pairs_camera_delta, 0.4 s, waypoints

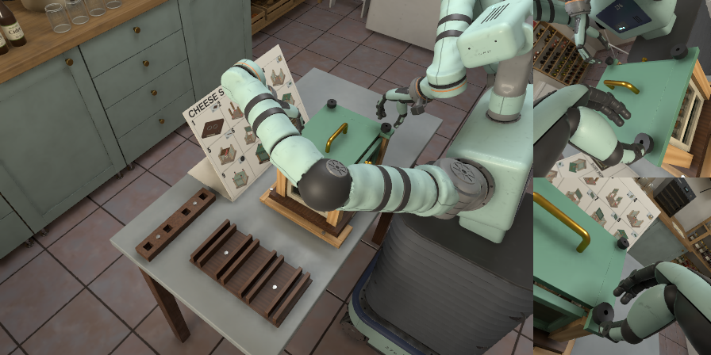R 324 -154 1025, 0 66 76, -61 -60 52, 34, tips 13 16 105, 20 63 105, 5 62 105. L 48 -101 948, 1 66 75, -92 30 -26, 34, tips 13 -16 104, 20 -62 105, 6 -63 105. Base. Camera 917, 0 -65 -76

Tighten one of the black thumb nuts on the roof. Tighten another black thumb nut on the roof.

R: grip=+1 thumb thumb_x=+0 thumb_y=+0 thumb_z=+0 | L: position x=+1 y=+3 z=+11 rotation rx=+0.0 ry=-19.6 rz=-22.4 grip=+1 thumb thumb_x=+0 thumb_y=+0 thumb_z=+0 middle middle_x=+0 middle_y=-1 middle_z=+0 | base forward=+0 left=+0 turn_left=+0.0
